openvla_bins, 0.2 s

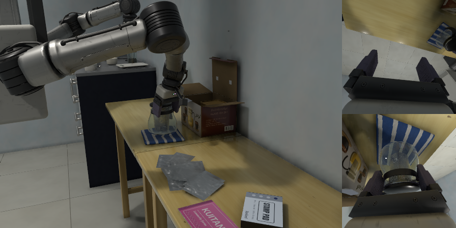R -20 -15 1159, -19 84 52, -78 20 -60, 79. L -180 -322 1403, 3 96 28, 42 24 -87, 94. Camera 425, -3 -96 -28

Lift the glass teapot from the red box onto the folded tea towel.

127 130 129 128 128 128 164 128 128 128 128 128 128 255
